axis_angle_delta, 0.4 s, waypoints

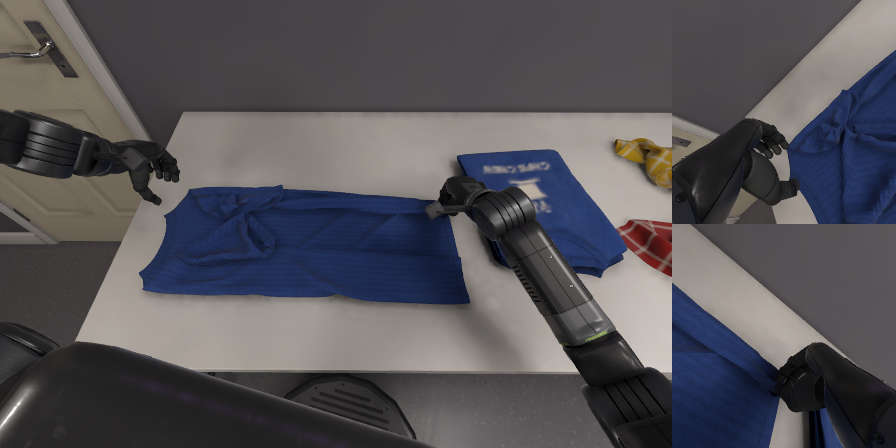R 556 -113 855, 19 5 -98, 95 25 19, 0, tips 17 45 122, 22 57 126, 4 54 125, -12 50 122, -27 51 109. L 376 459 963, 0 0 -100, -100 -8 0, 45, tips 14 -17 124, 21 -77 125, 4 -77 125, -12 -77 122, -28 -79 110. Base. Head 15 54. Camera 66 21 1425, 55 15 -82, 26 -97 0

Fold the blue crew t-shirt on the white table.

right position: 0.0 0.0 0.0; thumb: 0.2 2.5 -1.3; index: -0.2 -1.9 -0.8; middle: 0.0 -0.7 -0.3; ring: 0.0 0.0 0.0; little: 0.0 0.0 0.0
left position: 4.1 -3.2 -2.8; rotation: -0.06 0.05 1.00 2.3; gripper: 4.8; thumb: 0.0 0.2 0.0; index: 0.0 -0.1 0.0; middle: 0.0 -0.2 0.0; ring: 0.0 -0.1 0.0; little: 0.0 -0.3 0.0
base: 0.0 0.0 0.0
head: -0.1 0.0
